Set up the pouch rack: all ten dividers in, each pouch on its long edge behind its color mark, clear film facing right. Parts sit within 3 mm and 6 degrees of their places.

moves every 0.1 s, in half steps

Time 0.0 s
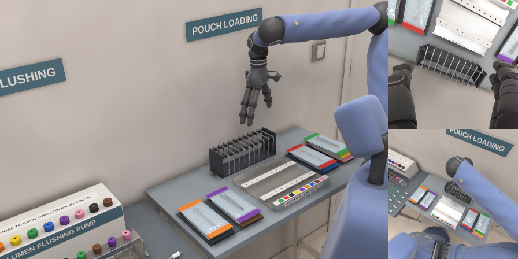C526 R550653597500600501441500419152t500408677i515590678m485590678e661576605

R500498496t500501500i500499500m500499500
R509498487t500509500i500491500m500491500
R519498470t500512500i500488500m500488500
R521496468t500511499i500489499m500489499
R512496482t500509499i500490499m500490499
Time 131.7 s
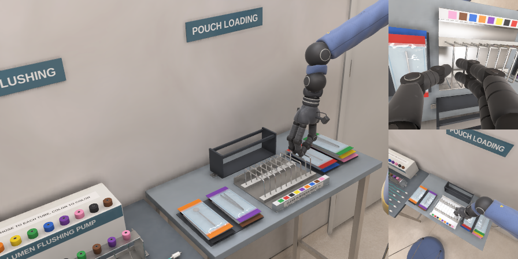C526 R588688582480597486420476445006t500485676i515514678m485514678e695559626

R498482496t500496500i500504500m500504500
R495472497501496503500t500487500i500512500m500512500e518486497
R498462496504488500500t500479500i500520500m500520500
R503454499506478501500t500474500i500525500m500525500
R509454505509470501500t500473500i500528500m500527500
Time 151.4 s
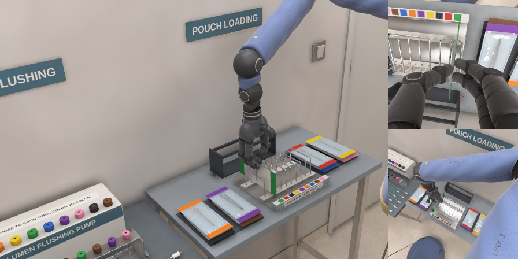C526 R541680550507600505420509441000t500489676i515511678m485509678e603542611

R504514498500498500500
R504518498
R503518499500498500500e499510502
R504518498500498500500
R502516497500496500500
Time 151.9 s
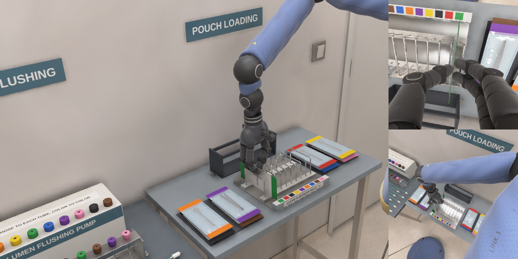C526 R542685551507600505421509439000t500489676i515511678m485509678e602544611

R502508497
Rt500503498m500496498
Rt500501500i500499500m500499500
Rt500499500i500501500m500501500
Rt500498500i500502500m500502500
Rm500502500
hold
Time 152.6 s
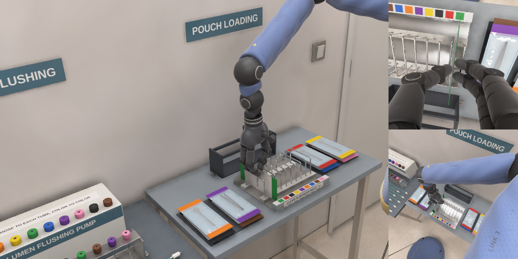C526 R542686551507600505422509439002t500487676i515512678m485510678e602545611

Rm500502500
hold
Rm500502500
Rt500499500
hold
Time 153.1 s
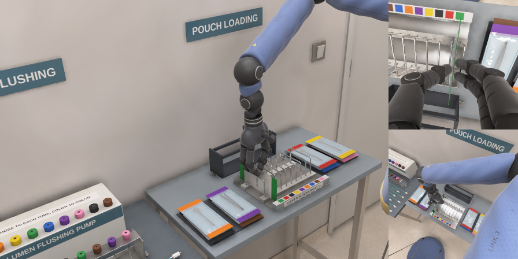C526 R542686551507600505422509439004t500486676i515513678m485513678e602545611

hold
R499490497
R499478497t500495500i500505500m500505500
R502462497500496500500t500487500i500514500m500513500
R506454501498488499500t500479500i500521500m500521500
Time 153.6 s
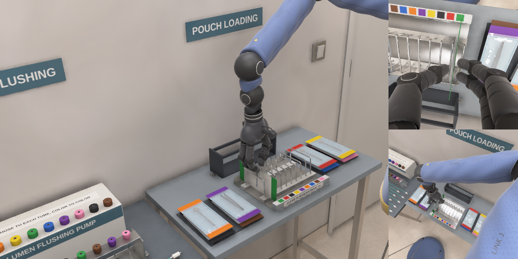C526 R542681551507600505423509437020t500478676i515520678m485520678e603543611

R521460515498478499500t500475500i500526500m500526500
R540474531497470498500t500473500i500528500m500528500e556474524
R552486542496462500500t500475500i500526500m500526500e570482530
R552494545496454500500e576488533
R553496543495446501500e574492528
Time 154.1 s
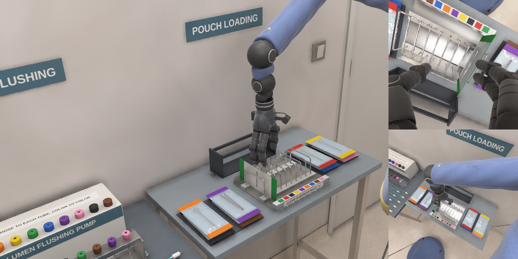C526 R553676560506600504448506415090t500443677i515556678m485555678e617537617

R554498542495440501500e580494529
R553498543495438501500e592516533
R553498543495436501500e599532533
R555498544496436500500e597526529
R555498544497436501500e587510522
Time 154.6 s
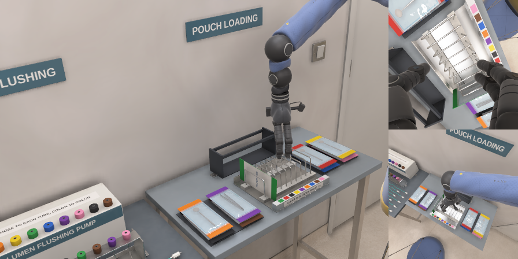C526 R567676573503600501503501400093t500441676i515557678m485557678e641540624

R552498542496438502500e589506518
R553498541496438502500e601530518
R553496543498436503500e609536516
R555498544498436503500e603522510
R553498543499436502500e590506505
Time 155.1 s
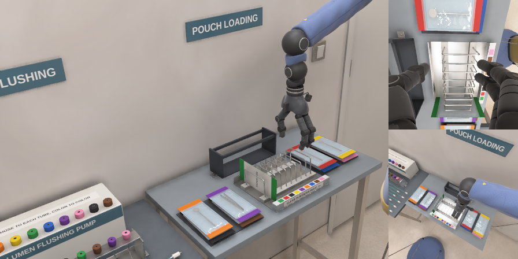C526 R581676584500600499557500418093t500441676i515557678m485557678e666544628

R552498542500436500500e581502501
R552496542500434500500e578508498
R552496542500434500500e592530499
R553498543500434500500
R555502544502434501500
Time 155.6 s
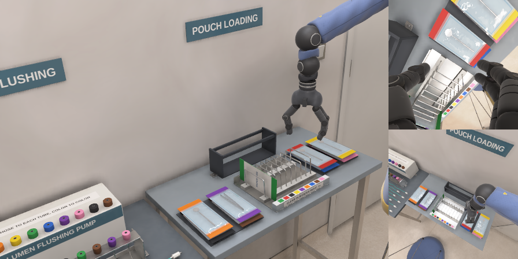C526 R595676596500600499594500465093t500441676i515557678m485557678e688548627

R548512540502434501500
R542528532500434500500
R527542521500434500500e521520496
R514550508502436501500
R504548500502440501500e499534502
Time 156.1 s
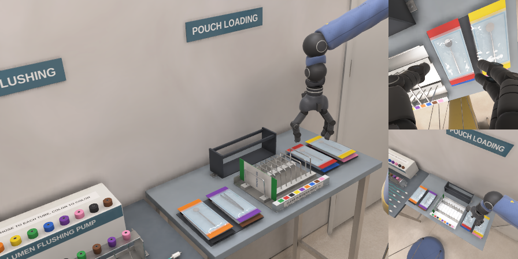C526 R603687603500600500597500523093t500441676i515557678m485557678e698552625

R502542497500446500500e503540502
R502534497500456500500e499528502
R501526498502464501500
R502518497502474501500e507526500
R500512496502482501500e513528498
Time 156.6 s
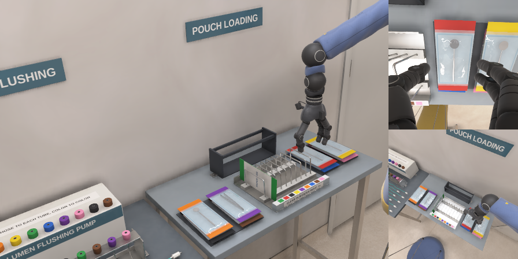C526 R604695603500600500584500554093t500441676i515557678m485557678e697559626

hold
R499498497500498500500
hold
hold
R499514497
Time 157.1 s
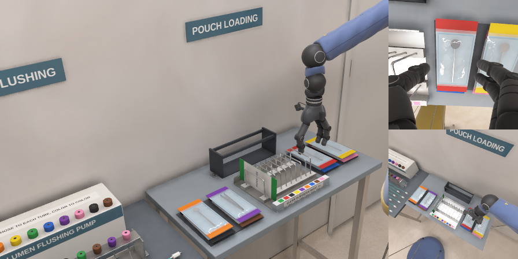C526 R603696603500600500583500556093t500441676i515557678m485557678e697561626

R499530497
R501536498501500498500
R501532498
R502528497
R502522497
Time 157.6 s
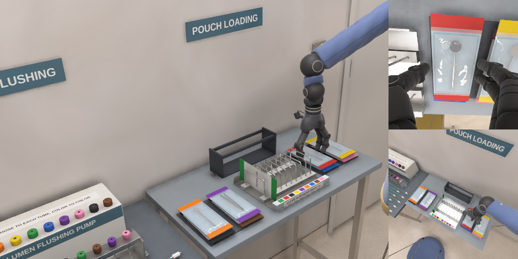C526 R604705603501600500583499556093t500441676i515557678m485557678e694565627

R499512497
hold
hold
Rt500505500i500495500m500496500
Rt500506500m500495500
Ri500495500m500495500
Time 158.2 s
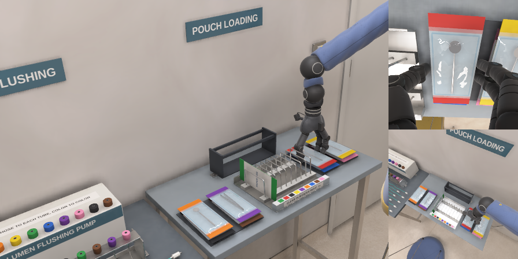C526 R603706603501600500583499556088t500444676i515555678m485555678e693566627

Rt500500501i500499500m500499500
Rt500503500i500497500m500498500
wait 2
Rt500504500i500497500m500497500
hold
Ri500496500m500496500
hold
R501494498
R501486498
R500472496
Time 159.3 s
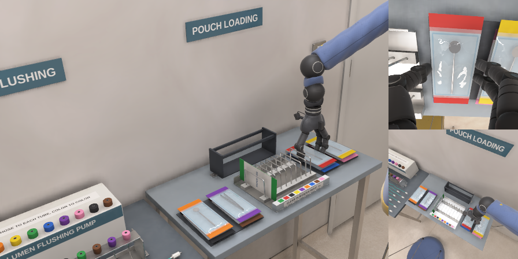C526 R604705603501600500583499556084t500446677i515552678m485553678e694565627

R500452496
R499432497e520474498
R498408499e526464495
R493396500t500504500e524460495
R469406509502500497500e487464502
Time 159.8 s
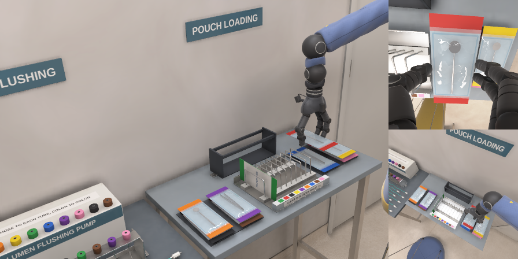C526 R603684604500600501583499556083t500447677i515552678m485552678e699558625

R437426523503500495500e439468508
R409460536504500493500e401472513
R396486543504500493500e382478511
R393498543505500491500
R396498543506500494500
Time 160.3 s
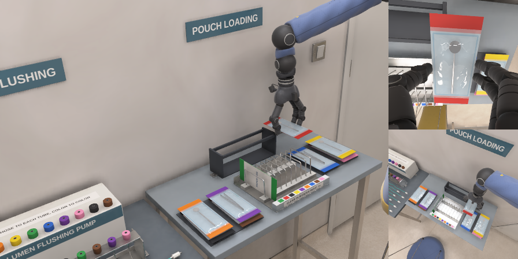C526 R578677615507600504582492556083t500447677i515552678m485552678e674551628

R402500540506500494500
R417506534505500496500
R443516522
R473526510503498499500
R495518501
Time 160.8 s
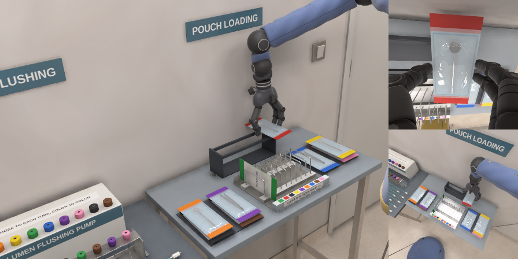C526 R562682622510599506582488556082t500447677i515552678m485552678e653552628

Ri500496500m500497500e496502500
hold
R502496497502500501500
R499498497
hold
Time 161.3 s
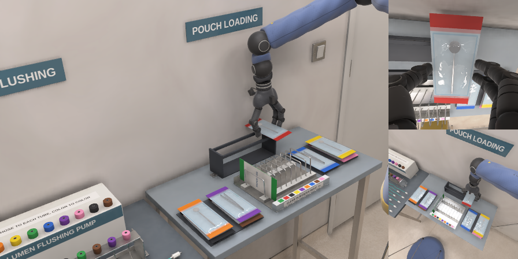C526 R563682622510599506582488556082t500447677i515551678m485552678e652552627

R499508497
R501516498502502501500
R501520498
R499516497i500498500
R500508496t500501500i500499500m500499500
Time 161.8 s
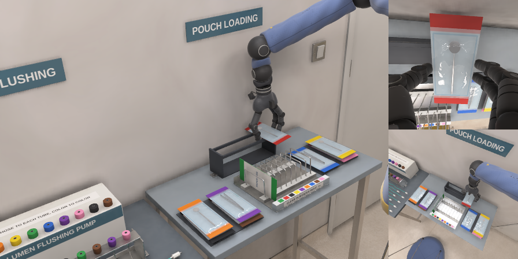C526 R562687622509599507582488556081t500447677i515551678m485552678e651555628

Rt500499500i500501500m500501500
Rt500497500i500502500m500503500
R501498498t500496500i500504500m500504500
Rt500495500i500505500m500505500
Rt500494500i500506500m500506500
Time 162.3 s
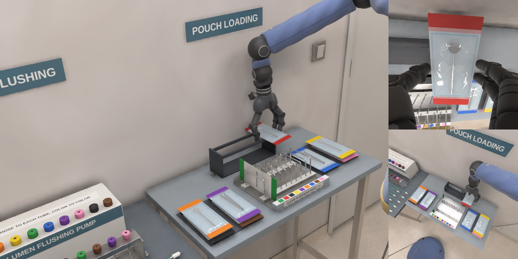C526 R563687622509599507582488556091t500443677i515555678m485556678e652555628

hold
Ri500503500
Rm500501500
Rt500501500i500500499m500499500
R502496497495500504500i500499500
R503494499491500511500t500504500i500497500m500496500
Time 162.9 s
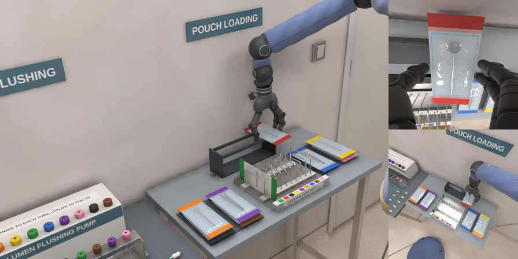C526 R563687622507600505583491556096t500440677i515558678m485559678e653555628

R506490501486500520500t500503500m500498500
R512486503483500525500i500497500m500497500
R514484504481500528500t500503500i500496500m500496500
R513484505481500528500i500495500m500495500
R513488505481500528500t500503500i500495500m500495500
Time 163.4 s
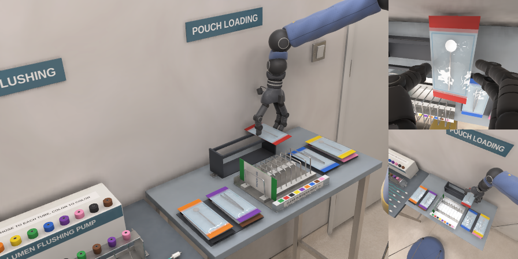C526 R565684623485598490581518555086t500444677i515553678m485553678e676558629

R511490504481500528500t500504500i500495500m500495500
R513492505481500528500t500504500i500495500m500495500
R515494506480500530500t500508500i500495500m500495500
R515494506480500530500t500505500i500495500m500495500
R517496507481500528500t500505500i500495500m500495500
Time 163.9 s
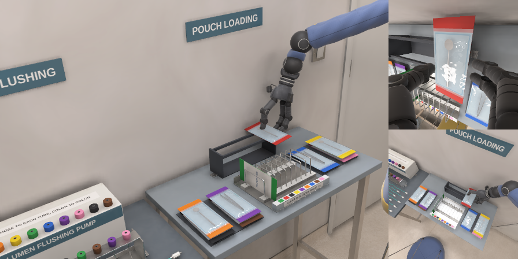C526 R568683625462589474573546550072t500452677i515546678m485546678e699564626

R514498508481500528500t500505500i500495500m500495500
R515500506481500528500t500505500i500495500m500495500e551516488
R515500506482500527500t500505500i500495500m500495500e545516487
R513498505483500525500t500505500i500495500m500495500
R511502504487500518500t500505500i500495500m500495500
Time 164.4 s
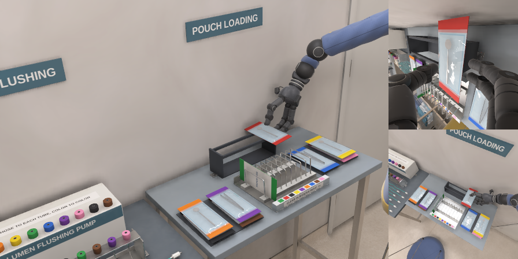C526 R571683627444573461560568541058t500459677i515539678m485539678e712568622

R510500503492500514500t500506500i500495500m500495500
R504500500t500503499i500498499m500498499
Rt500504499i500497499m500497499
Ri500499500m500499500
Rt500504500i500498500m500497500
R501496498499500502500t500502501i500498501
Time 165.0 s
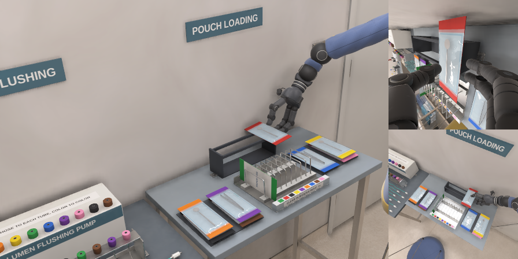C526 R571683628441570460557572540047t500465676i515535678m485535678e715570621

R504500500491502511500t500504500i500496500m500496500
R508506502483502520500t500504500i500496500m500496500
R511512504479500527500t500505500i500495500m500496500
R509512505480500530500t500505500i500492500m500492500
R508512502480502530500t500505500i500496500m500496500
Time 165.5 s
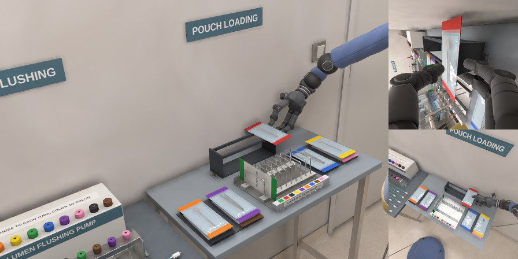C526 R572685629430552452543585529035t500471676i515528678m485529678e717575620

R505510499480502530500t500505500i500493500m500493500
R502508497480502530500t500505500
R499506497482500531500t500505500i500492500m500492500
R499506495482500526500t500505500i500495500m500496500
R499504495485502521500t500505500i500495500m500496500
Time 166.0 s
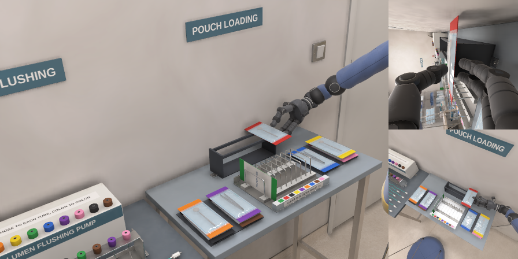C526 R573687629420524445520597514018t500479676i515519678m485520678e716588618

R499502495488502516500t500504500i500496500m500496500
R500500496493502512500t500501500i500499500m500499500
Rt500504499i500497499m500497499
Rt500504500i500495500m500496500
Ri500496500
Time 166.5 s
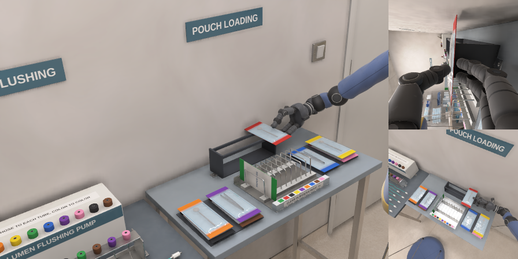C526 R573688629418514445512599508008t500484676i515515678m485516677e715594617

Rt500503501i500496501m500497501
Rt500499500i500496500m500496500
Ri500495500m500495500
Ri500495500m500495500
Rm500495500
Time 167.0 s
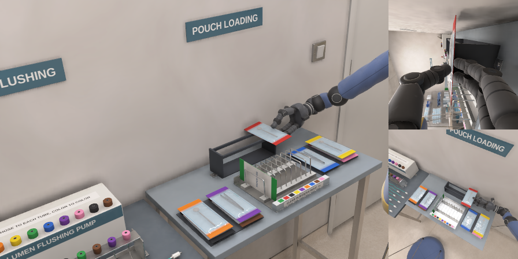C526 R573688629418514445512599508003t500484676i515509678m485510678e715594617

Rt500503499i500499499m500500499
Rt500506498i500498498m500498498
Rt500507498i500498498
Ri500496498m500497499
hold
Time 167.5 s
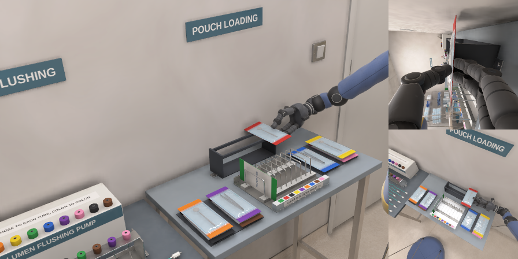C526 R572688629418514445512599508000t500487676i515509678m485509677e715594617

R500492496
R500478496503500495500i500495498
R500462493506500490500m500496498
R498450487506500482500
R498446480501502475500
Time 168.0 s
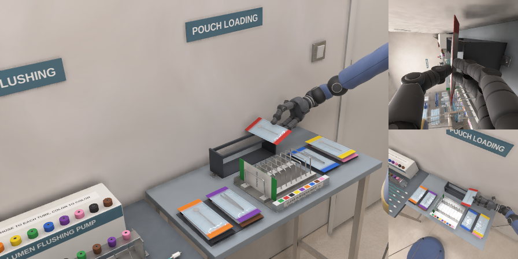C526 R572681627419523446521597510000t500487676i515508678m485509677e719587617

R496442475490506466500
R495442469482512459500
R490442462476516453500
R487442455475520448500e514458499
R482442445473524444500
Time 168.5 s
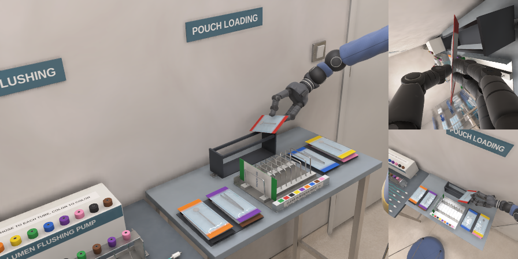C526 R570667618425544450557581487000t500487676i515508677m485509677e726574616

R480444439473528444500
R478450431471534443500
R474452426470538440500
R471458420470544440500
R467462418472548441500
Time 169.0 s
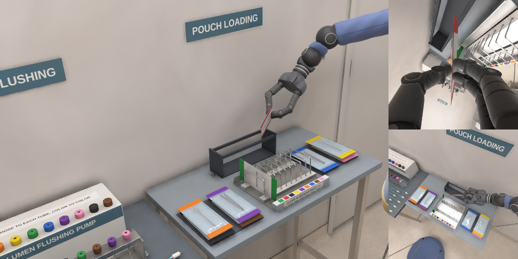C526 R564656600438567459575536445000t500487676i515508677m485509677e724569617

R467468418475552444500
R469472419476552446500e420486529
R470480422478554450500e411484529
R470484424482556452500e399484529
R471490427485558454500e395486524
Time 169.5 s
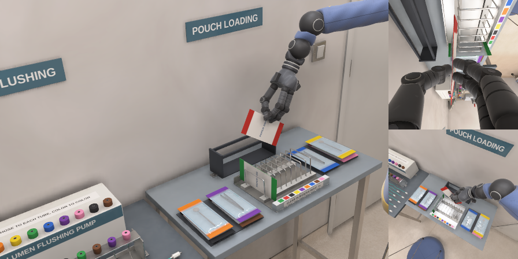C526 R556651581455584470544492411000t500487676i515508677m485509677e703566624

R472494430489558456500
R473498433489560459500
R474502438493562461500
R476504442495562462500e370482507
R476508446498564464500e367478500
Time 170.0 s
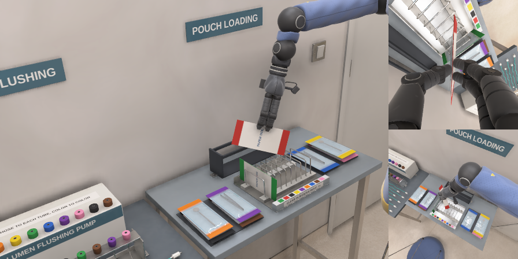C526 R549653566474595483485478404000t500487676i515508677m485509677e671562629

R477512452500566465500e368466491
R482516457502564469500i500497499m500498499e373438483
R485514466505560473500e387426479
R488516474507556476500e395428473
R492518479508552479500e404430469
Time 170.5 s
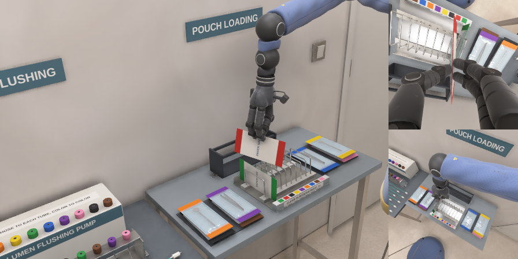C526 R545658558492600495433491426000t500487676i515508678m485509677e638547625

R495520485508546482500e417440467
R496514491508540486500e432452469
R499508495505524491500e462476482
R499498497
hold
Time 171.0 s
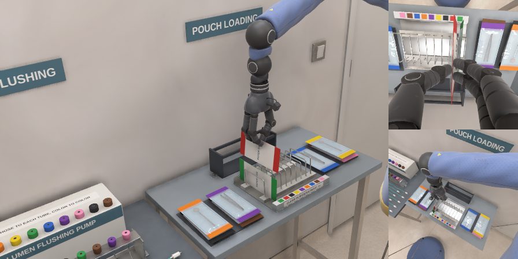C526 R545661557500600500417500444000t500487676i515508678m485509677e623536619

hold
R499510486507502492500e452482476
R498526476513504482500e405466453
R495542474513504482500e406488455
R499550483509502489500e439522473
